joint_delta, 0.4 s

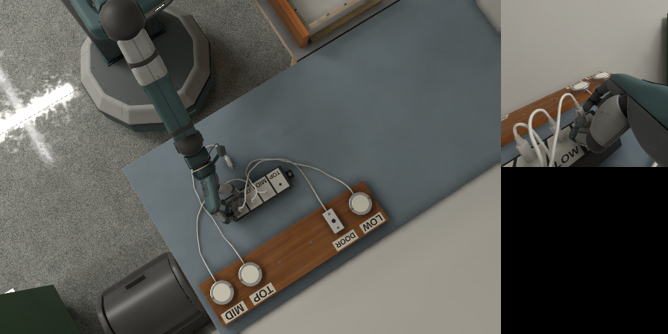R joints 5 45 95 -33 66, 804 -25 42, 73 49 -48, 61 -78 13, 6, tips 20 31 108, 18 60 108, 7 45 63. Torso joints 469. Camera 898 -62 1394, -13 9 -99, 55 83 0

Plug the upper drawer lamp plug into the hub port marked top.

R508466541494500507t497496499i499507499m500499510
